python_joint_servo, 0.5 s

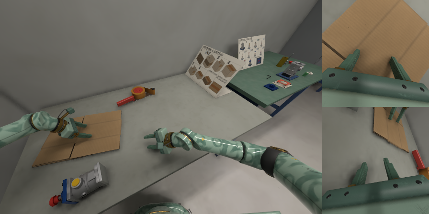R joints 46 32 -76 107 -141 35 -71, 415 47 47, 25 80 -55, 65 28 70, 44. L joints 57 68 -72 81 -91 54 -68, 512 408 29, 31 -39 -87, -79 -62 0, 80. Torso joints 313. Base. Head -3 46. Camera 155 -4 570, 70 -4 -72, -5 -100 0
right.servo_j([0.807, 0.557, -1.330, 1.862, -2.458, 0.611, -1.231])
right.gripper.move(0.044)
left.servo_j([0.995, 1.184, -1.259, 1.409, -1.580, 0.944, -1.180])
left.gripper.move(0.080)
torso.move(0.313)
base.move(0.000, 0.000, 0.000)
head.move(-0.054, 0.800)

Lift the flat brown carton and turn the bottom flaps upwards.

right.servo_j([0.809, 0.556, -1.330, 1.862, -2.457, 0.611, -1.231])
left.servo_j([1.013, 1.121, -1.305, 1.592, -1.840, 0.860, -0.733])
